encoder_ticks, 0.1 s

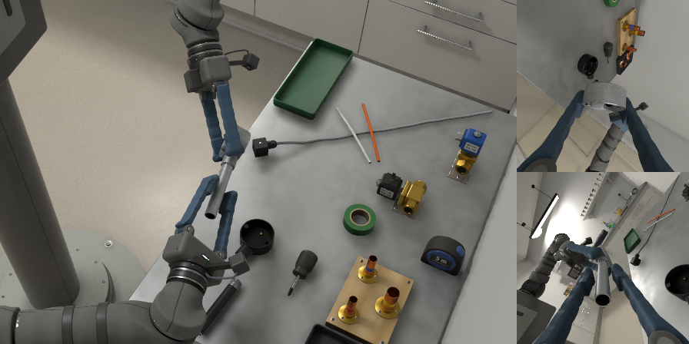R joints 45 38 -47 77 -60 83 -65, 557 -84 158, -9 100 0, 67 6 -74, 32. L joints 101 44 -115 124 -152 30 -26, 537 9 157, 49 -67 -56, 46 -34 82, 60. Camera 814 -728 1118, -17 58 -79, 94 33 4
2557,2485,1510,2928,1371,2993,1314,32,3197,2551,735,3454,323,2393,1752,60

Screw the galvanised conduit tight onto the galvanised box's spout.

2533,2463,1562,2922,1321,3023,902,32,3196,2552,736,3455,321,2393,1752,50
